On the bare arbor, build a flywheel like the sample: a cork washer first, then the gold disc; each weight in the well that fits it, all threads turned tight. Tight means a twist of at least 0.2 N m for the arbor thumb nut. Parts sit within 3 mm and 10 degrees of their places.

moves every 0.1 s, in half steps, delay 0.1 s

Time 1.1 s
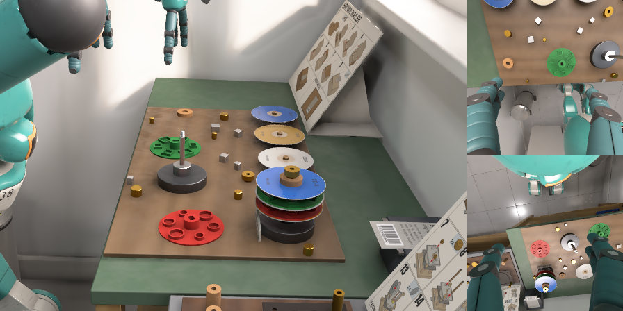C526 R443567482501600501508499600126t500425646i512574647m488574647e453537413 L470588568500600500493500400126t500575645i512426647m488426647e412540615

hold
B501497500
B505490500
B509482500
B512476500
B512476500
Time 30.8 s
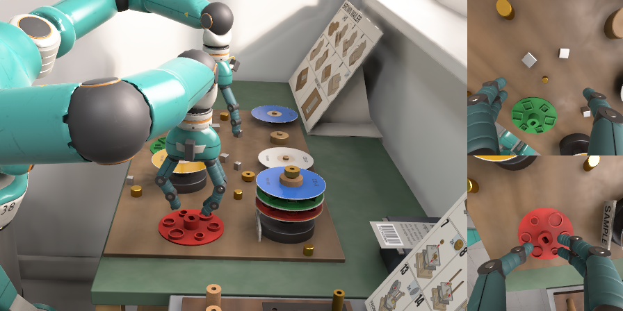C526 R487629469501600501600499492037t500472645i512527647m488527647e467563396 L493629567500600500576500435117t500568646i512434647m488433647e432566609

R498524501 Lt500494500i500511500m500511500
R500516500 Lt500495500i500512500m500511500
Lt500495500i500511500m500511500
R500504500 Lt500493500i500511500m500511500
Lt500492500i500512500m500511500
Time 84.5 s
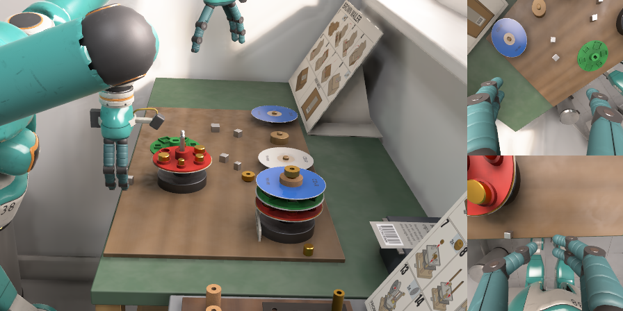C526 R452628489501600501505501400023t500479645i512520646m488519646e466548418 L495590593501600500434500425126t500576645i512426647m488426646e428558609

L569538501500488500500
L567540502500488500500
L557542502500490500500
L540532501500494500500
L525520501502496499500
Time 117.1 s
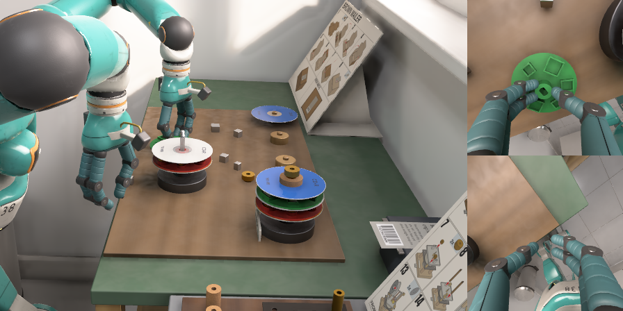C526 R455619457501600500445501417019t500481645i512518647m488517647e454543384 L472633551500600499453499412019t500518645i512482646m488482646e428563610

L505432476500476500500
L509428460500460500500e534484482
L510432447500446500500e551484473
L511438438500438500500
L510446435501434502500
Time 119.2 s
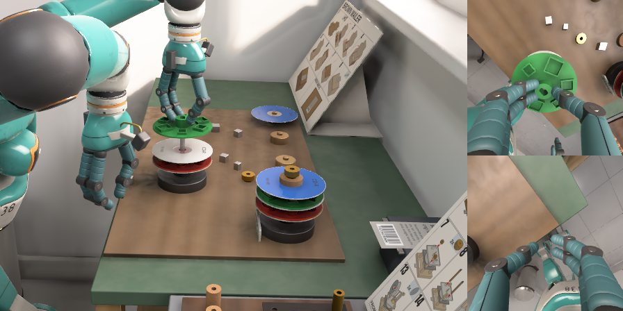C526 R455619457501600500445501417019t500481645i512518647m488517647e454543384 L480605511500600499580499440019t500518645i512482646m488482646e461554583

L500508500
L500510500
L500510500
L500512500
L500512500
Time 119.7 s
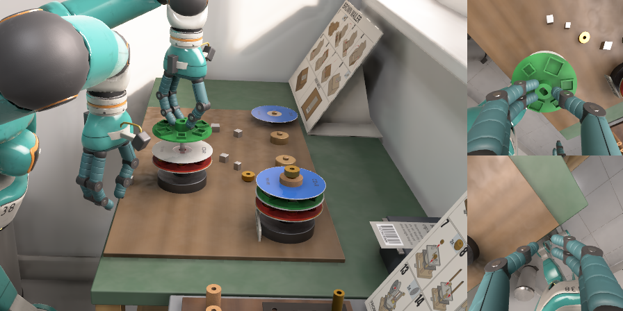C526 R455619457501600500445501417019t500481645i512518647m488517647e454543384 L480607511498600501579502439019t500518645i512482646m488482646e462555582

L500512500
L500510500
L500510500
L500512500
L500512500
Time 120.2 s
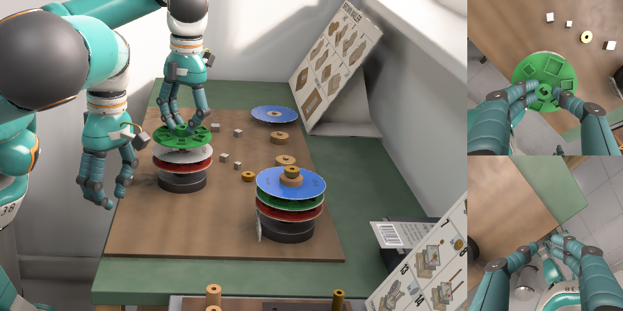C526 R455619457501600500445501417019t500481645i512518647m488517647e454543384 L480611511498600501579502439019t500518645i512482646m488482646e462557583

L500512500
L500510500
L500510500
L500512500
L500512500
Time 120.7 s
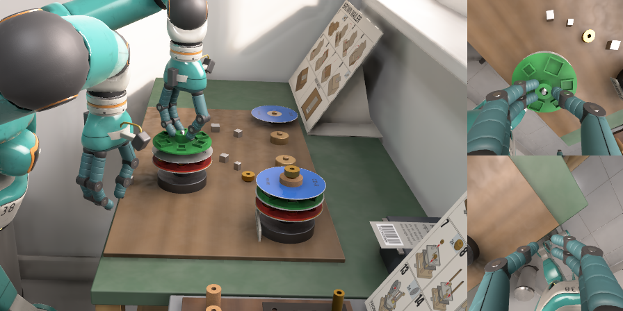C526 R455619457501600500445501417019t500481645i512518647m488517647e454543384 L480613511498600501579502439019t500518645i512482646m488482646e462558583

L500512500
L500512500e499498502
L500512500
L500508500
hold
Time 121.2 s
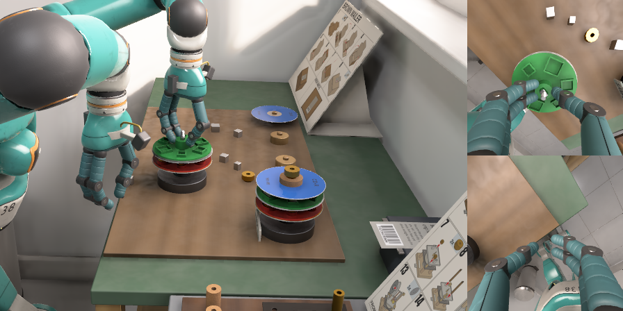C526 R455619457501600500445501417019t500481645i512518647m488517647e454543384 L480617511498600501579502439019t500518645i512482646m488482646e463558583

hold
Lt500490497i500508497m500509497
Lt500496499i500503499m500504499
Lt500501500i500499500m500499500
Lt500502500i500498500m500498500
Lt500503500i500497500m500497500
L500496500t500503500i500497500m500497500
L500484500
L500472500i500498500m500498500
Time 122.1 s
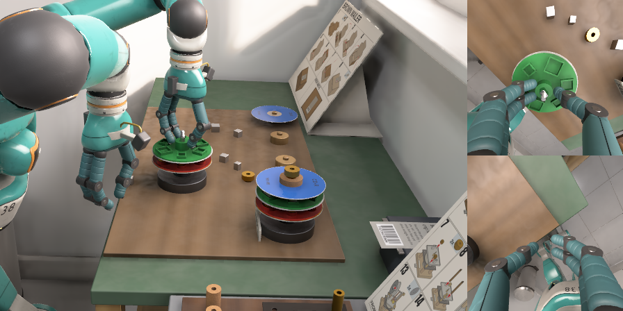C526 R455619457501600500445501417019t500481645i512518647m488517647e454543384 L480617511498600501579502439026t500522645i512479646m488478647e463558583

L505460505500498500500t500501500
L517456510500492500500t500501500i500499500
L537472521500482500500t500502500
L557498532499472498500
L570524540499464498500
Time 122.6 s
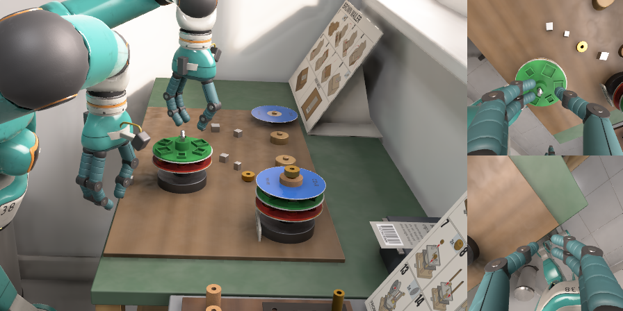C526 R455619457501600500445501417019t500481645i512518647m488517647e454543384 L485608514498600500585502447030t500524645i512477646m488477647e461556584

L575542543499460498500
L572556542499464498500e500520508
L562562536501468498500
L545560527501476498500
L530554518499484498500
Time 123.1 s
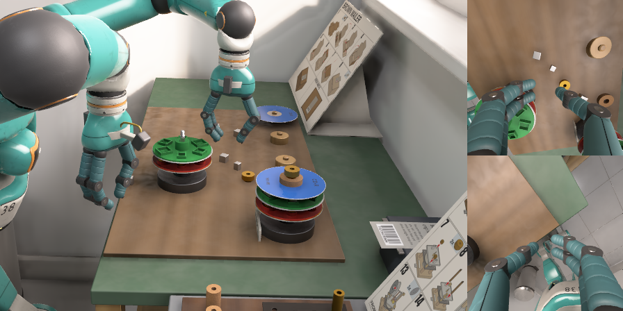C526 R455619457501600500445501417019t500481645i512518647m488517647e454543384 L504623525499600500598501478031t500525645i512477646m488477647e461562586

L520538511499490498500
L512524507499494498500
L505512503
hold
hold
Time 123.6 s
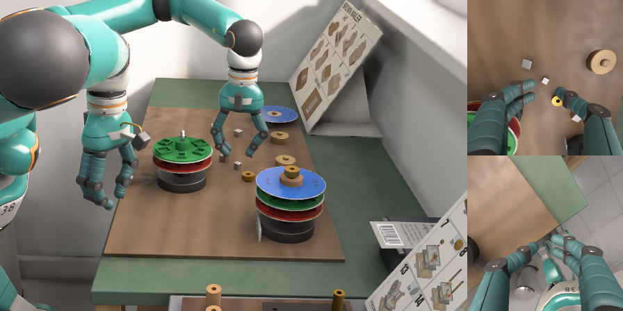C526 R455619457501600500445501417019t500481645i512518647m488517647e454543384 L507629527500600499599500483031t500525645i512477646m488477647e462565586

L500508500t500497500i500504500m500504500
L500520500t500496500m500505500
L500532500t500496500i500504500m500505500
L500536500t500496500i500504500
L499528498t500499500i500501500
L499518498t500494498i500505498m500505498
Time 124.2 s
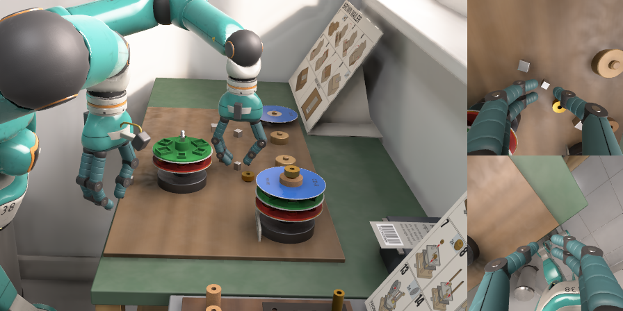C526 R455619457501600500445501417019t500481645i512518647m488517647e454543384 L507635527500600500599500483022t500521645i512481646m488482647e462568586

L500510500t500499500i500501500m500502500
Lt500494498i500505499m500505498
Lt500501501i500499501m500498501
Lt500497500i500502500m500502500
Lt500500502i500502501m500502501
Lt500497501i500503501m500504501
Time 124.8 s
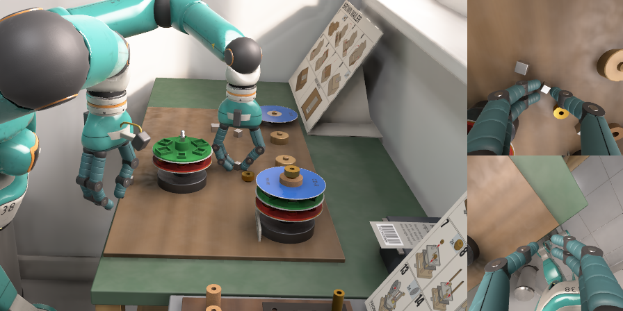C526 R455619457501600500445501417019t500481645i512518647m488517647e454543384 L507637527500600500599500483014t500516644i512485646m488485646e463569586

Lt500497501i500504501m500504501
Lt500495500i500505500m500505500
Lt500495500i500506500m500506500
Lt500499500i500501500m500506500
Lt500498499i500502499m500501499
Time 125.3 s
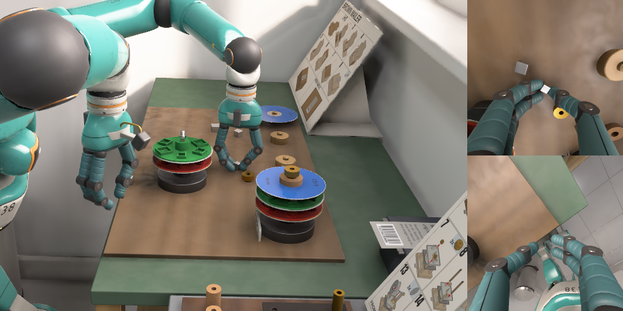C526 R455619457501600500445501417019t500481645i512518647m488517647e454543384 L507637527500600500599500483005t500512646i512489647m488491647e463569586

Lt500495498i500505498m500502499
L500498500
L500484500m500501499
L499466498500498500500i500506498
L491446490502492499500
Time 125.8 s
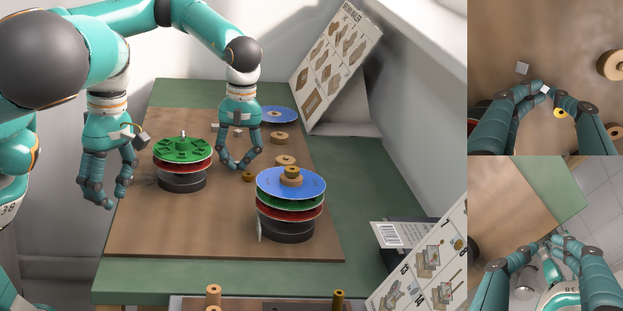C526 R455619457501600500445501417019t500481645i512518647m488517647e454543384 L507636527500600500599500483003t500511646i512488647m488494646e463568586

L480430481502484501500e498466492
L464422462501472504500e500458485
L450424450501458504500
L439432439501450504500
L433442434501448504500
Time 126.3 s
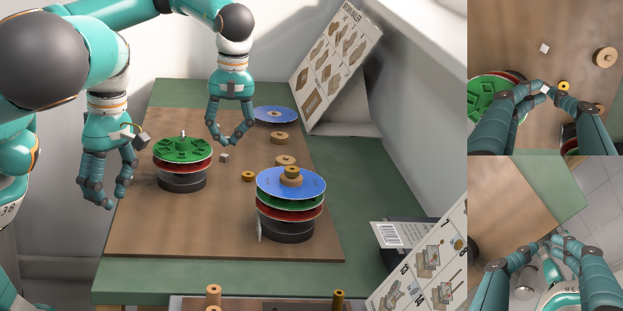C526 R455619457501600500445501417019t500481645i512518647m488517647e454543384 L500618520499600500600501504002t500511646i512488647m488495645e463560583

L434460436502448506500
L439480440500450506500
L450506450499458504500
L462526461499466504500
L477532477499480502500
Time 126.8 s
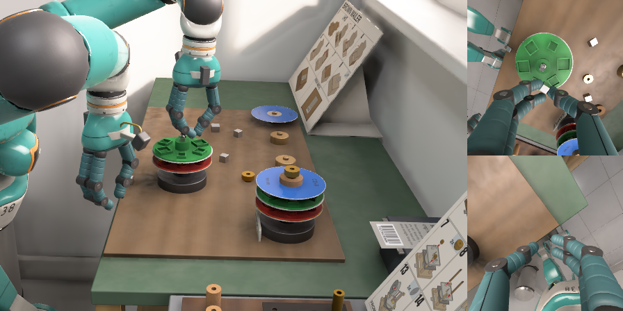C526 R455619457501600500445501417019t500481645i512518647m488517647e454543384 L483611502495600499587505549002t500511646i512488647m488495645e466554574

L491528490
hold
L500504500
hold
hold
L502504499502500501500
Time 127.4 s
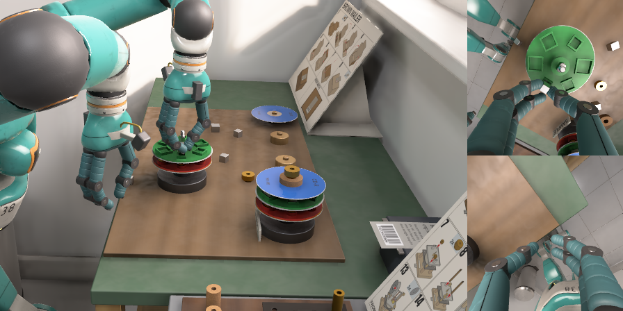C526 R455619457501600500445501417019t500481645i512518647m488517647e454543384 L481615500494600498584506555002t500511646i512488647m488495645e467555574

L504506501502498501500
L502508499
L500506500
L500506500
L500506500
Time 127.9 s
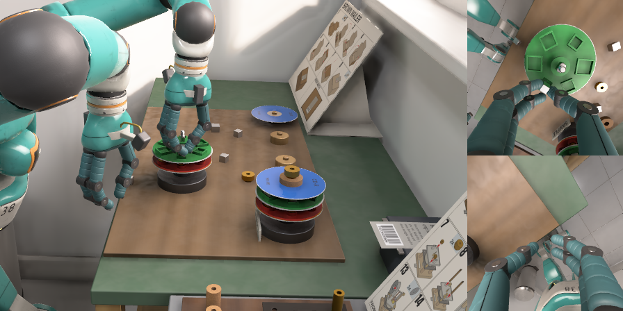C526 R455619457501600500445501417019t500481645i512518647m488517647e454543384 L481617500493600499583506555002t500511646i512488647m488495645e468556573

L500506500
L500504500
hold
L500502500
hold
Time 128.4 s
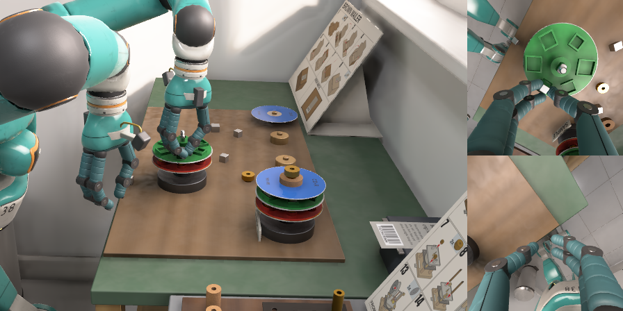C526 R455619457501600500445501417019t500481645i512518647m488517647e454543384 L481618500494600499583506555002t500511646i512488647m488495645e468556573

hold
Rt500501500 Lt500498499i500505498
Lt500499500i500502499
Lt500501500i500499500m500499500
Lt500502500i500498500m500497500
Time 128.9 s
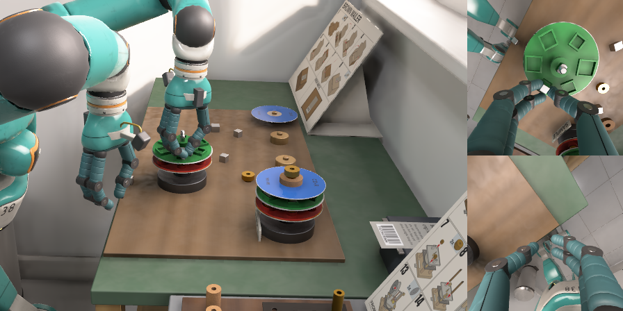C526 R455619457501600500445501417018t500482645i512518647m488517647e454543384 L481618500494600499583506555003t500512646i512488647m488495645e468556573

Lt500504500i500497500m500496500
R501500502 L500496500t500505500i500496500m500495500e498490499
R499502513 L501484502t500508500i500493500m500490501
R499504527 L504470505500502500500t500505500i500495499m500491501
R498504551 L513460517500506500500m500492501
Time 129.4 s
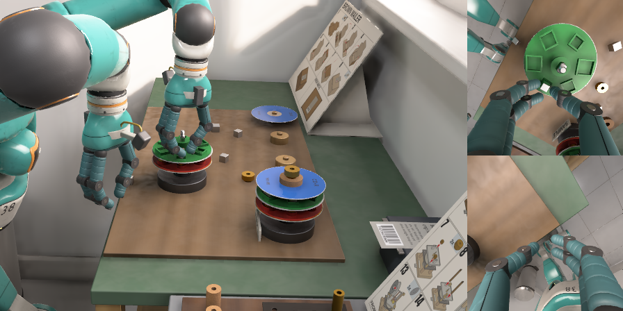C526 R455619458501600500445501417018t500482645i512518647m488517647e455543385 L481616500494600499583506555014t500517646i512484648m488489645e468555573

R498506571 L528456533500512500500
R496508588e529494594 L543468554499518498500
R497510597 L555484569499524498500
R495514599 L562504578501526498500
R497518597 L565516581501528496500
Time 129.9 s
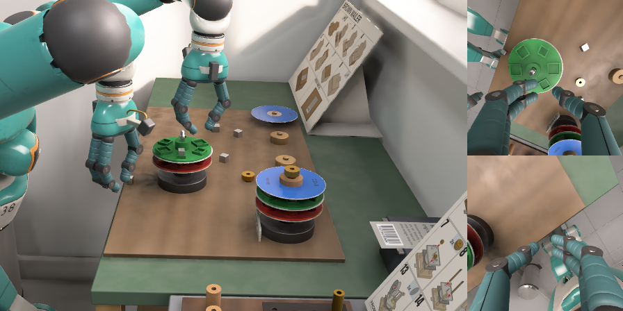C526 R454621477501600500445500417018t500482645i512518647m488517647e462542406 L490608511494600500590505544022t500520646i512480647m488481646e463554580

R498522594 L565524581499528496500
R496522588 L565524581499528496500e483514528
R496520574 L565524581499528496500
R496516559 L565524581501528496500
R497512540 L564524579501528496500
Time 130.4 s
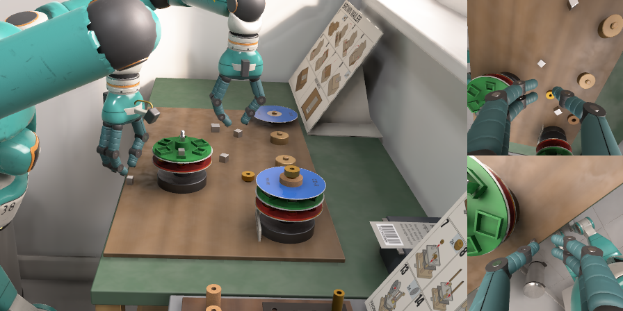C526 R453627503500600500445500417018t500482645i512518647m488517647e465548434 L509614536497600500598502517022t500520646i512480647m488481646e458560589

R499506525 L561520576499528496500
L552518564499524496500
R501500502 L542516551499518498500
L529510535499512498500
R500500500 L519506522499508498500
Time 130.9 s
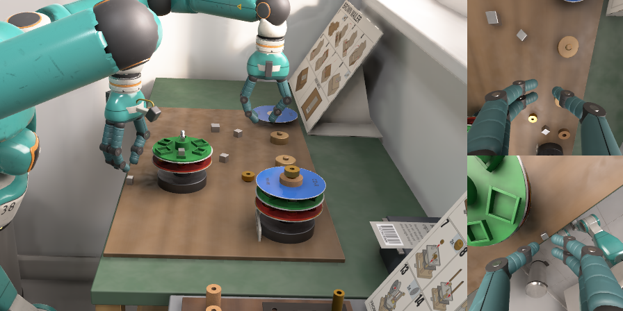C526 R453628508501600500445501417018t500482645i512518647m488517647e464549437 L523619553500600500600500496022t500520646i512480647m488481646e458564590

L509502510
L503502503502502499500
hold
hold
R500510500
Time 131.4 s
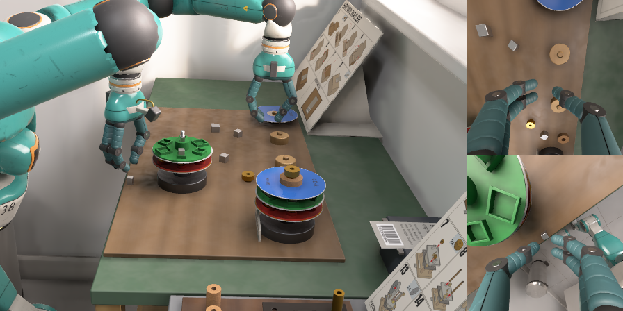C526 R453628508501600500445501417018t500482645i512518647m488517647e464549437 L525620555500600500600500493022t500520646i512480647m488481646e459564590

R500520500
R500530500
R500534500e503514510
R500530500e501510510
R500520500
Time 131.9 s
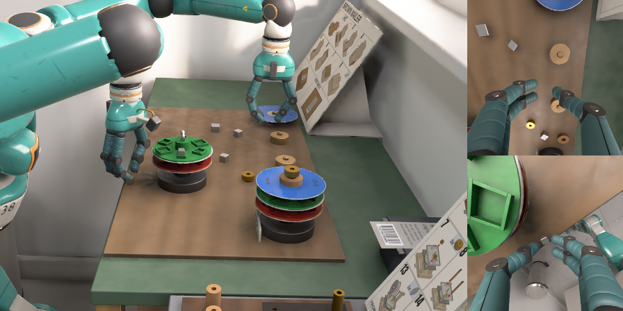C526 R453635508501600500445501417018t500482645i512518647m488517647e465552438 L525620555500600500600500493022t500520646i512480647m488481646e459564590

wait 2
R500500500
hold
Rt500504500i500495500m500495500
Rt500505500i500494500
Rt500505500i500494500m500495500
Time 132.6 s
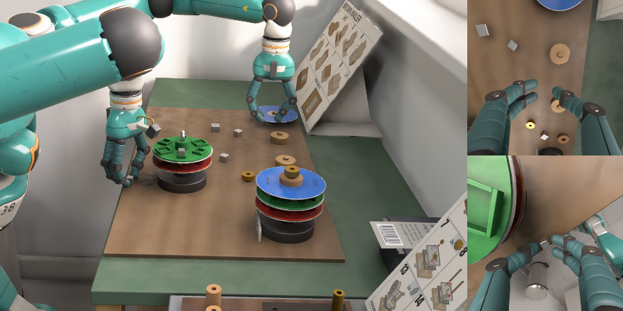C526 R453637508501600500445501417017t500483645i512517647m488517647e465552439 L525620555500600500600500493022t500520646i512480647m488481646e459564590

Rt500505500i500494500m500494500
Rt500505500i500494500m500494500
Rt500500499i500499499m500494500
Rt500499500m500494500
Rt500504499i500495498m500498499
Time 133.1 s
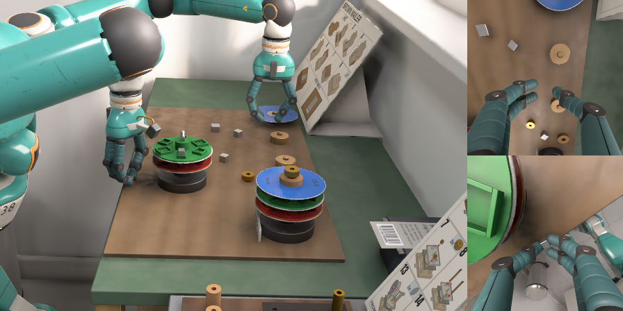C526 R453637508501600500445501417005t500488646i512511648m488508647e465552439 L525620555500600500600500493022t500520646i512480647m488481646e459564590

R500498500t500506498i500494498m500499498
R500484500
R502468499i500494498
R505450503498508501500
R510438507498518501500t500504499
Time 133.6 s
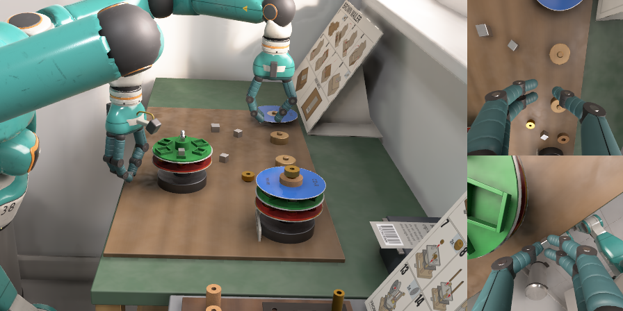C526 R453633508501600501445501417002t500489645i512511647m488506645e465551438 L525620555500600500600500493022t500520646i512480647m488481646e459564590

R521430515498534501500
R532432518498550501500
R540444522498562501500
R543458525496568501500
R545474527496572501500
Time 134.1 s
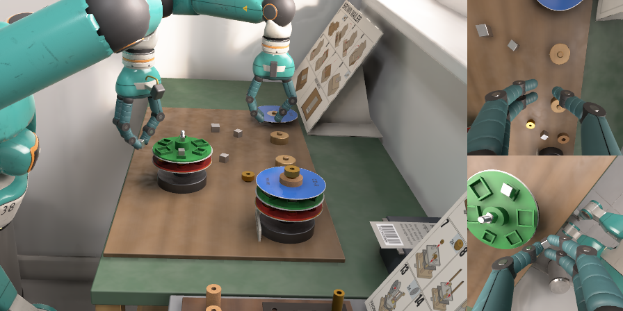C526 R461615512500600499415499447002t500489646i512512647m488506645e460542440 L525620555500600500600500493022t500520646i512480647m488481646e459564590

R548484528496574501500
R549490525499576502500
R547492526499574502500
R545492525499570502500
R540494524501564502500
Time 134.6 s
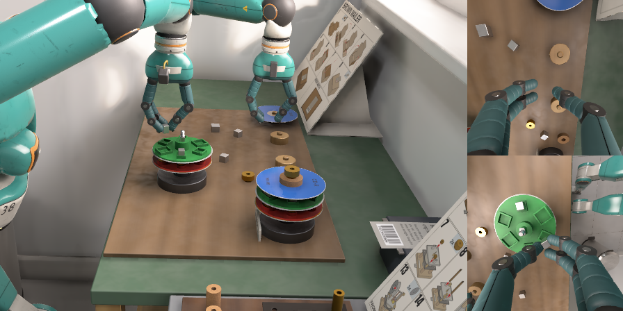C526 R472612518496600498400496507002t500489646i512512647m488506645e459543447 L525620555500600500600500493022t500520646i512480647m488481646e459564590

R534502517500552500500
R524510512500536500500
R512518507500520500500
R503520503
R500514500
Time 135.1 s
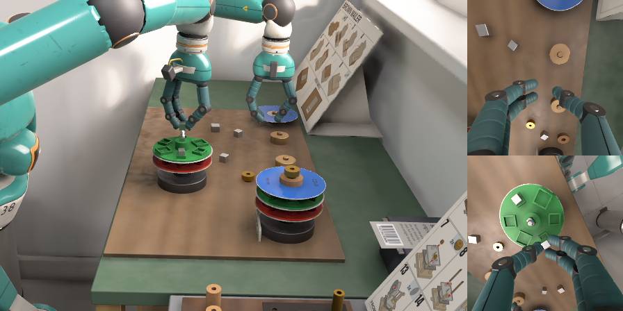C526 R480613522494600500412495547002t500489646i512512647m488506645e458546453 L525620555500600500600500493022t500520646i512480647m488481646e459564590

R499506498
Re496492499
hold
hold
R501502502
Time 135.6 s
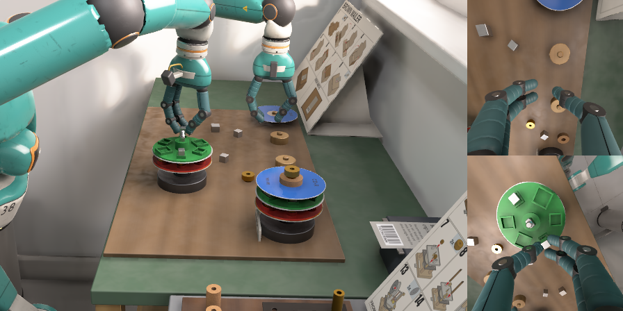C526 R480615522494600500412495547002t500489646i512512647m488506645e458546453 L525620555500600500600500493022t500520646i512480647m488481646e459564590

R501506502
R500506500
R500506500
R502506499
R500506500
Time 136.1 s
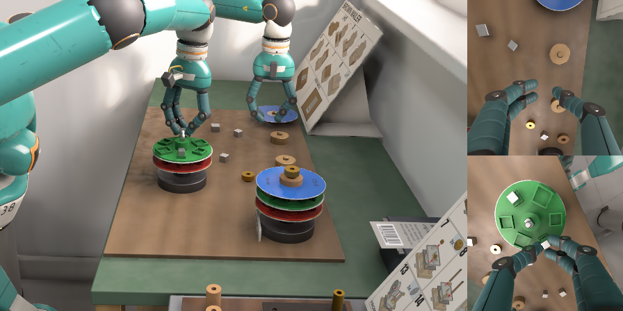C526 R480616522494600500412495547002t500489646i512512647m488506645e458546453 L525620555500600500600500493022t500520646i512480647m488481646e459564590

R500506500
R500506500
hold
hold
hold
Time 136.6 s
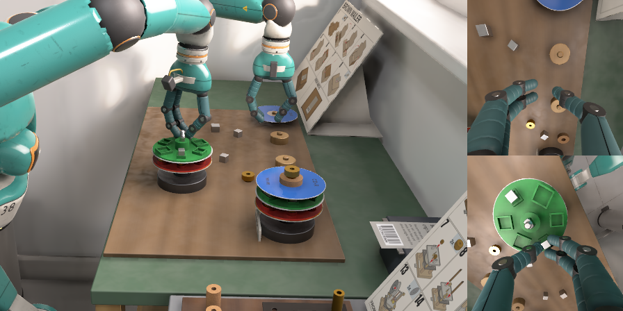C526 R480617522494600500412495547002t500489646i512512647m488506645e458547453 L525620555500600500600500493022t500520646i512480647m488481646e459564590

Rt500502499i500497499
Rt500501500i500499500
Rt500498500i500502500m500502500
Rt500497500i500503500m500503500
Rt500496499i500504499m500505500
R500496500t500493500i500506500m500508501
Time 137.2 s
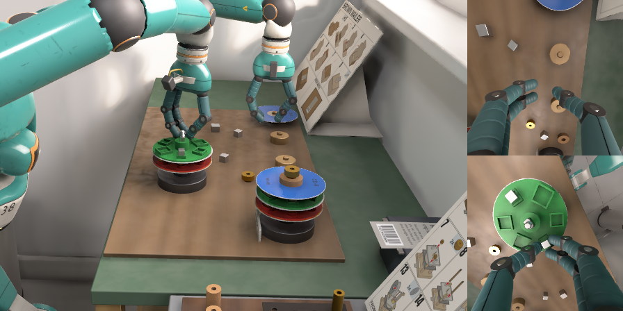C526 R480617522494600500412495547008t500486646i512514647m488508645e458547453 L525620555500600500600500493022t500520646i512480647m488481646e459564590

R500484500t500495500i500504499m500508501
R501472498500502500500m500507501
R510462485500506500500
R523458471499510498500 L498500499
R539464447499516498500 L489502491
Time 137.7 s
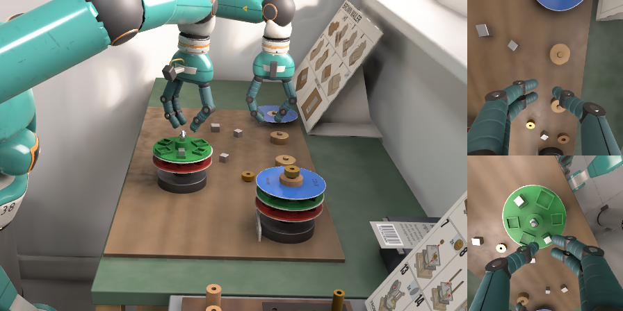C526 R482610519495600500414495550019t500481646i512518647m488517646e457543450 L524620555500600500600500493022t500520646i512480647m488481646e459564590

R550476429499524498500 L478506481
R558492421499526496500i500499500 L459510466e485492513
R560502418499528496500 L441516454e482490516
R559506416499528496500 L431520447
R560506418499528496500 L428526446
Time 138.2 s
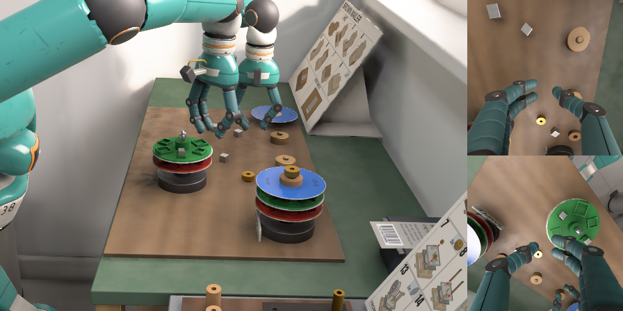C526 R496607501497600501426497568019t500481646i512518647m488517646e460540437 L514622547501600500600499494022t500520646i512480647m488481646e456563592

R558508421499526496500 L439528453
R555506424499524496500 L452524464
R548504434497522497500 L466518474
R538504450498518499500 L479510483
R526502466499512498500 L490504493
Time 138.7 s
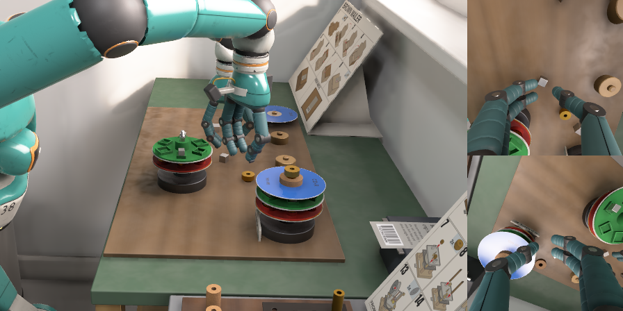C526 R511609480500600500445500583019t500481646i512517647m488517646e463541423 L501629536501600500600499494022t500520646i512480647m488481646e454564594

R517502479499506498500
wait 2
R500500500
hold
Rt500497500i500503500m500504500 L500502500
L500510500
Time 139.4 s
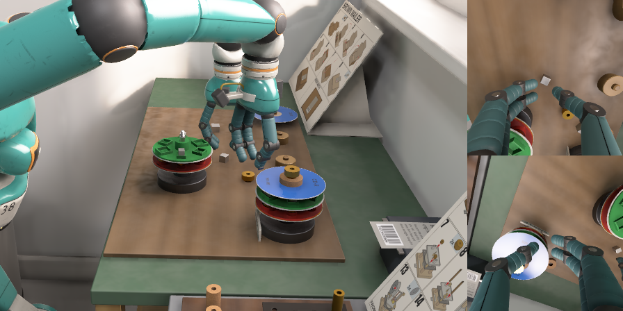C526 R513609477501600500447501585019t500481646i512518647m488517646e463542422 L500629536500600500600500494022t500520646i512480647m488481646e454564594

Rt500497500i500503500 L502520499498500501500
L502530499
L500536500
L498530501
L500520500
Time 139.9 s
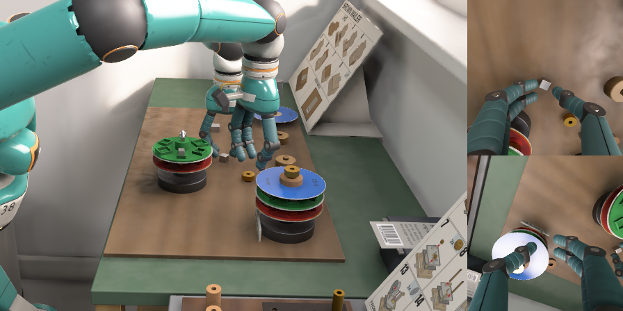C526 R513609477501600500447501585026t500478646i512521647m488521646e463542422 L500635536500600499600500494022t500520646i512480647m488481646e455566594

L500510500
hold
hold
Lt500494500i500505500m500504500
hold
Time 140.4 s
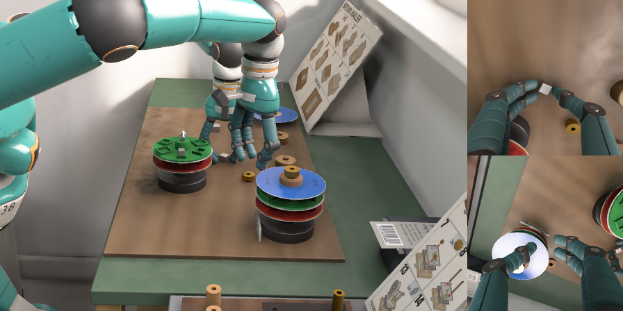C526 R513609477501600500447501585026t500478646i512521647m488521646e463542422 L500637536500600499600500494022t500520646i512480647m488481646e455567594

Lt500494500i500505500m500504500
Lt500496500i500505500m500505500
Lt500499500i500501500m500500501
Lt500496498i500503499m500501499
Lt500495497i500503498m500501498
